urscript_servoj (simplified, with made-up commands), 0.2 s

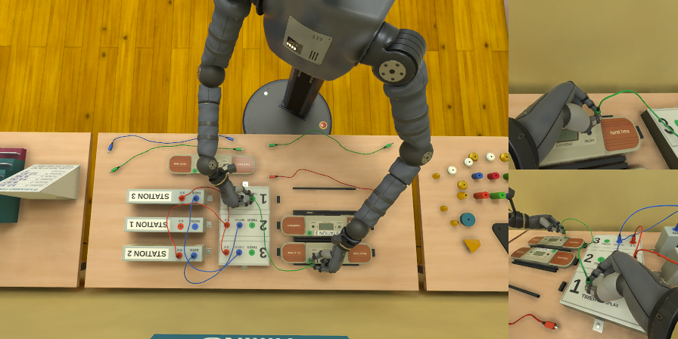R joints 29 7 -38 62 73 -49 -7, 531 65 80, -35 61 -71, 87 50 -1, 0, tips 16 36 124, 17 57 126, 7 45 63, -10 43 56, -22 42 51. L joints 17 44 -32 68 41 -14 68, 618 389 66, 45 -53 -71, -77 -64 -1, 0, tips 17 -37 124, 16 -58 126, 7 -45 62, -10 -43 55, -22 -41 51. Torso joints 806. Base. Camera 588 114 1261, -13 -8 -99, -51 86 0
right: servoj([0.5064, 0.1305, -0.6640, 1.0854, 1.2659, -0.8512, -0.1284])
right: rq_move(255)
right: set_thumb([0.016, 0.036, 0.124])
right: set_index([0.017, 0.057, 0.126])
right: set_middle([0.007, 0.045, 0.063])
right: set_ring([-0.010, 0.043, 0.056])
right: set_little([-0.022, 0.042, 0.051])
left: servoj([0.2909, 0.7651, -0.5517, 1.1839, 0.7162, -0.2371, 1.1902])
left: rq_move(255)
left: set_thumb([0.017, -0.037, 0.124])
left: set_index([0.016, -0.058, 0.126])
left: set_middle([0.007, -0.045, 0.062])
left: set_ring([-0.010, -0.043, 0.055])
left: set_little([-0.022, -0.041, 0.051])
set_torso([0.806])
set_base([0.000, 0.000, 0.0000])

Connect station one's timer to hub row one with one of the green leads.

right: servoj([0.5069, 0.1311, -0.6651, 1.0873, 1.2632, -0.8509, -0.1253])
right: rq_move(254)
right: set_thumb([0.018, 0.050, 0.119])
right: set_index([0.019, 0.043, 0.121])
right: set_little([-0.021, 0.041, 0.051])
left: servoj([0.2881, 0.7644, -0.5493, 1.1844, 0.7132, -0.2391, 1.1911])
left: set_thumb([0.018, -0.050, 0.119])
left: set_index([0.018, -0.044, 0.121])
left: set_little([-0.021, -0.041, 0.051])
set_base([0.000, 0.000, 0.0005])
